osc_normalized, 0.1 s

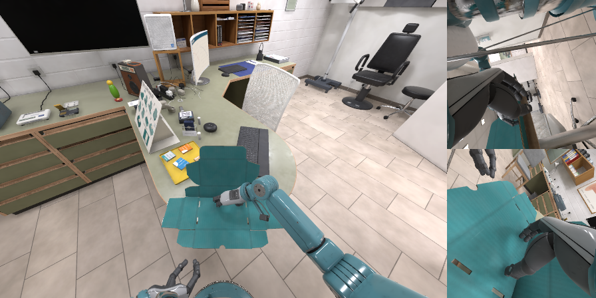R 436 -19 768, 25 3 -97, 0 100 3, 72, tips 14 2 124, 21 89 126, 4 89 125. L 234 119 729, 84 -24 -48, 19 97 -15, 20, tips 15 -30 124, 21 -64 125, 4 -65 125. Base. Camera 144 1 1377, 72 1 -70, 1 -100 0

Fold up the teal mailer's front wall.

[0.000, 0.001, -0.003, 0.000, 0.000, 0.000, -0.19, 0.000, 0.000, 0.000, -0.001, -0.004, -0.007, 0.000, 0.000, 0.000, 0.045, -0.122, -0.004, 0.000, -0.002, 0.007, 0.58, 0.000, 0.000, 0.000, 0.000, 0.000, 0.000, 0.000, 0.000, 0.000, 0.000, 0.000, 0.000]
